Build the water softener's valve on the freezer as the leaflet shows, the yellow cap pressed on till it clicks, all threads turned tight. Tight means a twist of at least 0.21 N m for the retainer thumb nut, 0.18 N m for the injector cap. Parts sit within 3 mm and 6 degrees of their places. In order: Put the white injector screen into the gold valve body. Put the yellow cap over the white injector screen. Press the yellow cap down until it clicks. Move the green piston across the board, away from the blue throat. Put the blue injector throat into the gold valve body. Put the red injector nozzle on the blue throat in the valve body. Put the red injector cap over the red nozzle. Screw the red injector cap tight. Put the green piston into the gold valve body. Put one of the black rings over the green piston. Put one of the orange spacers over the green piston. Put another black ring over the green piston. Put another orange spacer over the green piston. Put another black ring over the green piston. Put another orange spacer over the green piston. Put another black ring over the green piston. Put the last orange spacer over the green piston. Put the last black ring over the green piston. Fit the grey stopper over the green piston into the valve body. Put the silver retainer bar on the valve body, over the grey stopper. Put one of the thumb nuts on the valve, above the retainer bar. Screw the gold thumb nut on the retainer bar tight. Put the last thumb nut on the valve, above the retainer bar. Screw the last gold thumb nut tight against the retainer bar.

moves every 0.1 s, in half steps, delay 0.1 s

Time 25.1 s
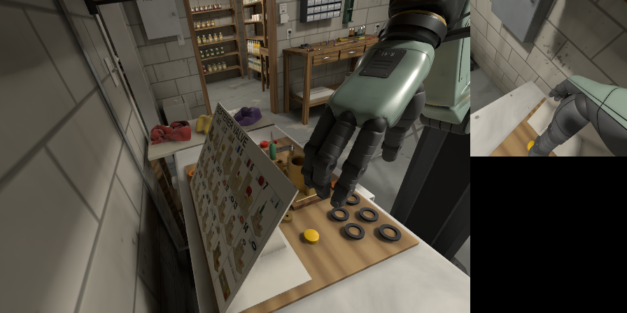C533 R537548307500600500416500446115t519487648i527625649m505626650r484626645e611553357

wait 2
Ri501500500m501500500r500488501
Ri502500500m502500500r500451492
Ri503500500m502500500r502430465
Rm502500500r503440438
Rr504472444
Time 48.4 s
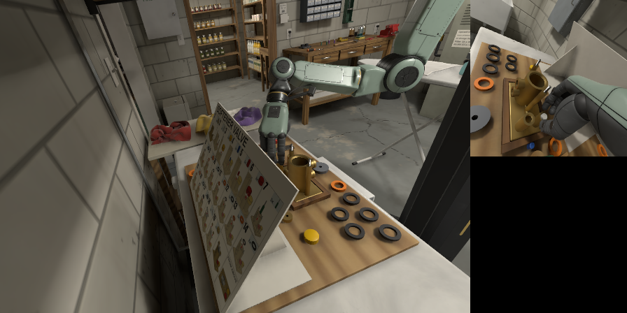C533 R520592386498600496463496407022t519536648i531576650m508577650r486550575e612546411

hold
hold
R500476500
R499448498
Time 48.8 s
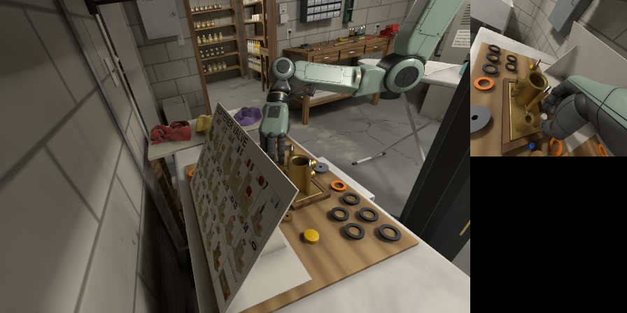C533 R520592386498600496463496407022t519535648i531576650m508577650r487548580e612546411

R501424491
R503412478
R503422454499500498500
R504442431t500498500i500503500m500502500
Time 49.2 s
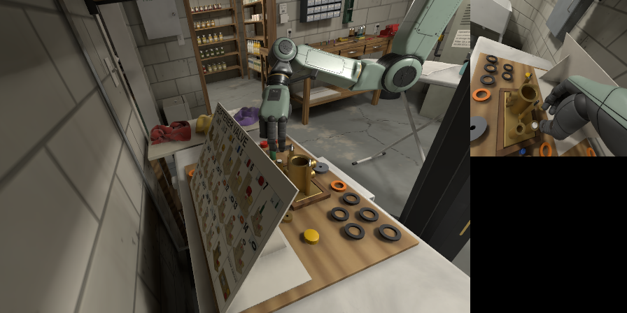C533 R520576384498600496463496407022t519535648i531576650m508577650r487548580e610546411

R504474414t500494500i500506500m500506500
R505504405t500491500i500509500m500509500
R507524404500500500500i500507500
R509536408
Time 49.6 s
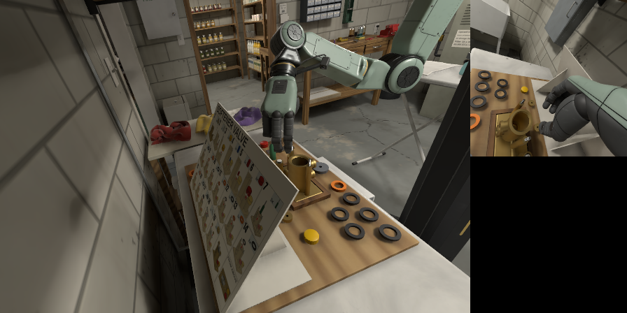C533 R521570366499600496463496407032t519530648i531582650m508582650r487548580e608545406

R507542409
R507542409
R507544409500500500500
R506548413
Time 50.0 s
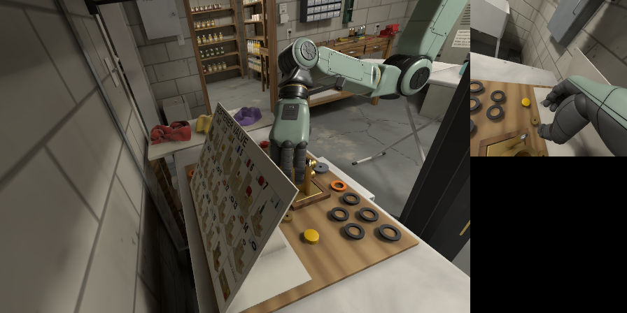C533 R523578345499600497463497407040t519526648i531586650m508586650r487548580e609545401

R505558428
R505566447
R503562472
R501550491
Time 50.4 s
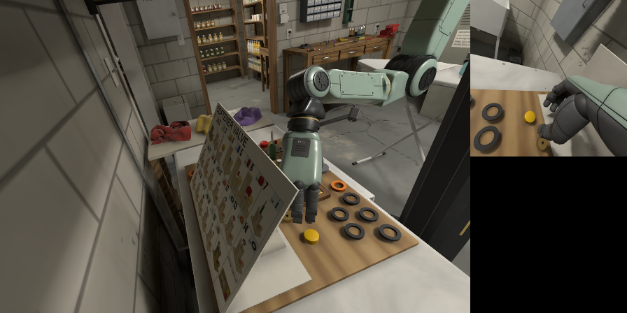C533 R524591329500600498463498407040t519526648i531586650m508586650r487548580e609544396

R500530500
hold
hold
R501500502
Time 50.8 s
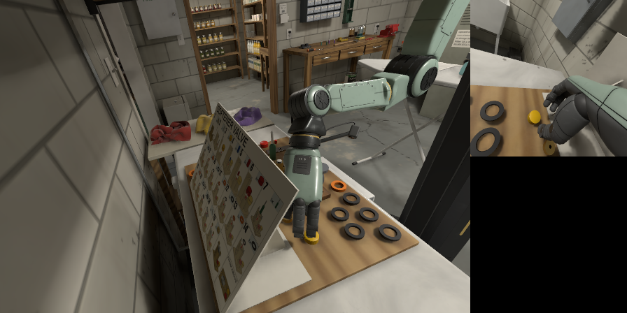C533 R524597328499600497463497407040t519526648i531586650m508586650r487548580e609545396

hold
hold
hold
R507512496
R512526492
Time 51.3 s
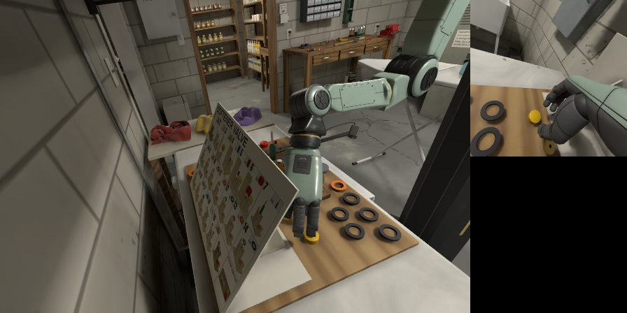C533 R525597328499600497463497407040t519526648i531586650m508586650r487548580e610545396

R513532489
R511532490
R507530496
R504524499t500502500i500498500m500498500
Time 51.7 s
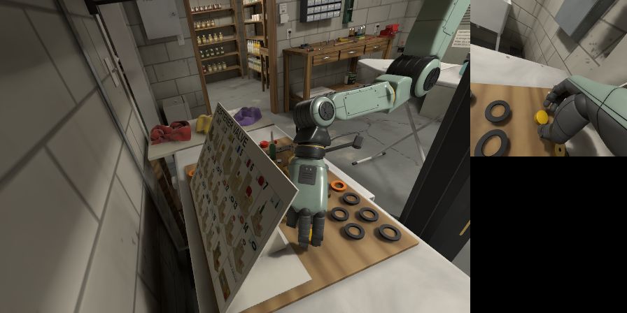C533 R527604326499600497463497407040t519526648i531586650m508586650r487548580e611545396

R502514499t500505500i500495500m500495500
R500506500
Rt500505500i500495500m500495500
Rt500505500i500495500m500495500
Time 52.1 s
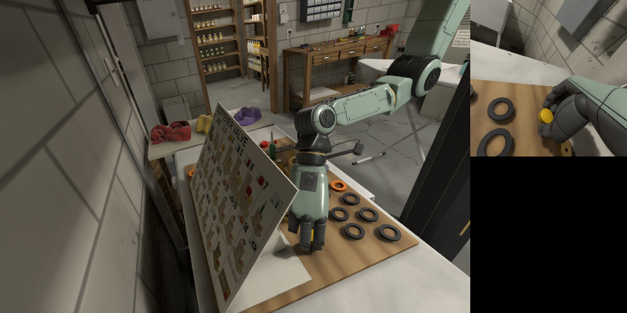C533 R528607326499600497463497407035t519528649i531582650m508582650r487548580e611545396

Rt500505500i500495500m500495500
Rt500506500i500495500m500495500
Rt500507500i500495500m500495500
Rt500504499i500499500m500499500
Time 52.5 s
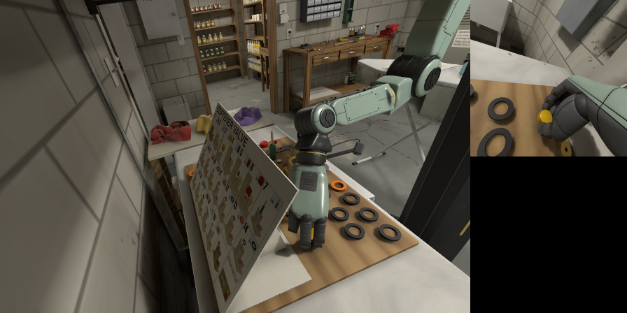C533 R528607326499600498462497407028t519529650i531576650m508576650r487548580e611545396

Rt501510498i499498499m500498499r500500499
Rt501516496i499495498m500495497r500500496
R500502500t502520495i499493498m499493497
R500496500r500500496
R498472501i498492498m499493498r500500497
